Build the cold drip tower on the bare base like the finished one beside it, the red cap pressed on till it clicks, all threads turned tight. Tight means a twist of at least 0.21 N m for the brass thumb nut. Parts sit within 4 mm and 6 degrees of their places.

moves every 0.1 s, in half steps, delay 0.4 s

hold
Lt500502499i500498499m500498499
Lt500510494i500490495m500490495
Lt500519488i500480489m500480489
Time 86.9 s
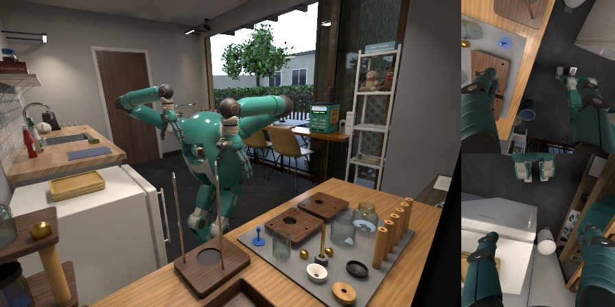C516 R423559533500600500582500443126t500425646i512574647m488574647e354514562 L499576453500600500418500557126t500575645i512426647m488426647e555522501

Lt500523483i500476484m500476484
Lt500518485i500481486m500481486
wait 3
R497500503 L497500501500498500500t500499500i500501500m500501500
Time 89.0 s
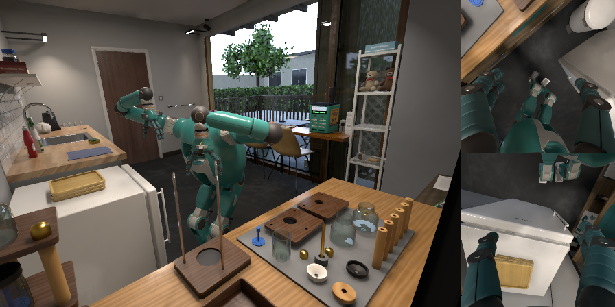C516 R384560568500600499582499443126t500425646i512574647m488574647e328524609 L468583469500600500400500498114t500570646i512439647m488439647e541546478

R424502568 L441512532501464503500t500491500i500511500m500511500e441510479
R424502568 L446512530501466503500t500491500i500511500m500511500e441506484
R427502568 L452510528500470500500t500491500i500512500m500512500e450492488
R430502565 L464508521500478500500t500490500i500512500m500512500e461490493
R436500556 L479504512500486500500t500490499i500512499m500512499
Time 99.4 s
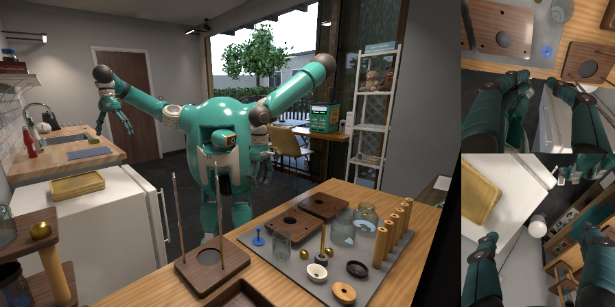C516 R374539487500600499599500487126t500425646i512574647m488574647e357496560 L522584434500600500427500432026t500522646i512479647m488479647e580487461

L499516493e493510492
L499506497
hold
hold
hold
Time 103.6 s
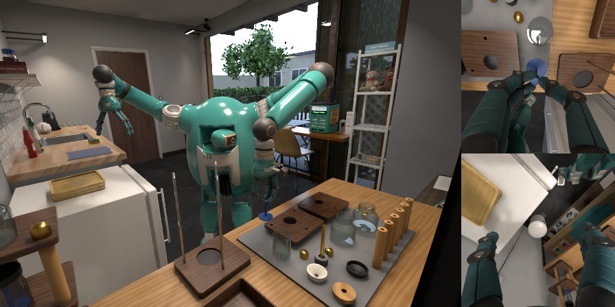C516 R374539487500600499599500487126t500425646i512574647m488574647e357496559 L526589417500600500420500440002t500509646i512489646m488489647e577494455

L500500500
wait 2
L510504483
L522510466501500498500
L527514460e493512490
L527516462
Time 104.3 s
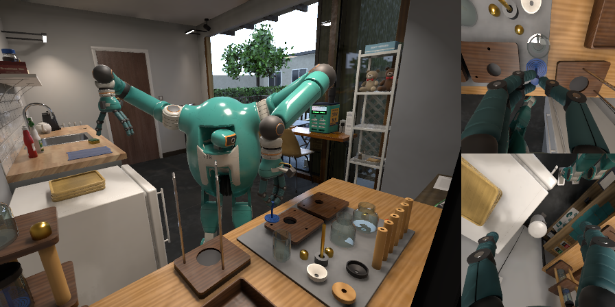C516 R374539487500600499599500487126t500425646i512574647m488574647e357496560 L529588412500600500420501440002t500509646i512489646m488489647e579495455

L516522474
L508528488
L502530496498500499500
L500534500
L500540500
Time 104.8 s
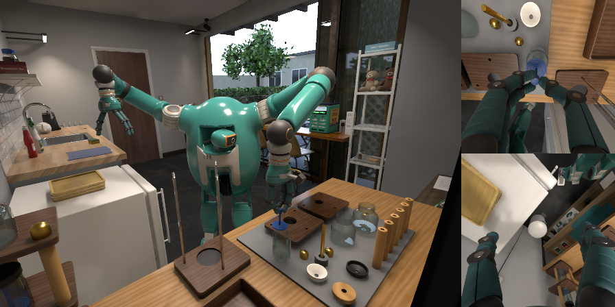C516 R374539487500600499599500487126t500425646i512574647m488574647e357496559 L534590404501600501420501440002t500509646i512489646m488489647e578498453

L500546500
L500542500
L500532500
L500526500
L500522500
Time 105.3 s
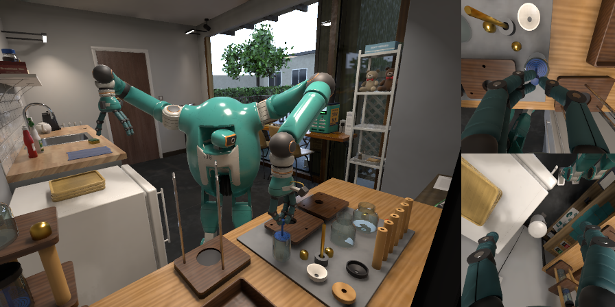C516 R374539487500600499599500487126t500425646i512574647m488574647e357496560 L535599402501600500420501440002t500509646i512489646m488489647e577503451

L500514500
L500504500
hold
hold
L500498500t500497499i500502499m500502499
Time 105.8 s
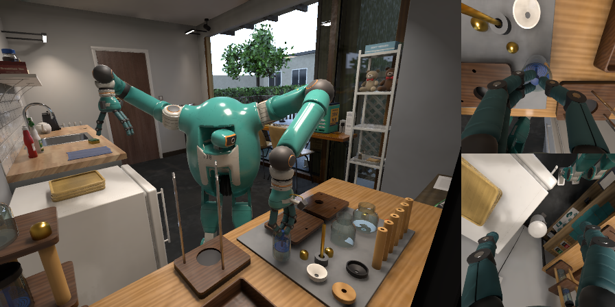C516 R374539487500600499599500487126t500425646i512574647m488574647e357496560 L535609402501600500420501440002t500509646i512489646m488489647e575508448

L500494500t500501500i500501500m500501500
L500482500t500502500i500498500m500498500
L500470500t500503500i500497500m500497500
L500464500t500503500i500496500m500496500
L500464500t500503500m500496500
L500476500t500504500m500498500
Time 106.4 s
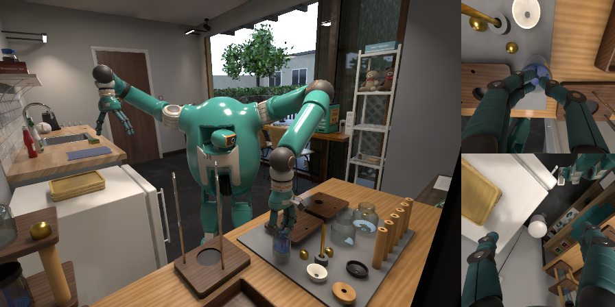C516 R374539487500600499599500487126t500425646i512574647m488574647e357496560 L535609402501600500420501440003t500509646i512489647m488489647e575508448

Li500501500m500501500e497494501
Li500501500
hold
L500496500500502500500t500503500i500497500m500497500
L505476498500512500500t500512499i500488500m500488500
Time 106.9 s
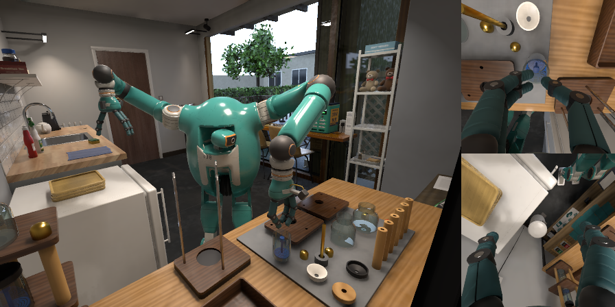C516 R374539487500600499599500487126t500425646i512574647m488574647e357496560 L535600402501600500420501440012t500514646i512485647m488484647e577504451

L513456495500524500500t500520499i500480500m500480500
L538456489500536500500t500525499i500476500m500476500
L568470481500546500500t500518500i500481500m500481500
L589488475502548501500e541510521
L597502472502546501500e536516517
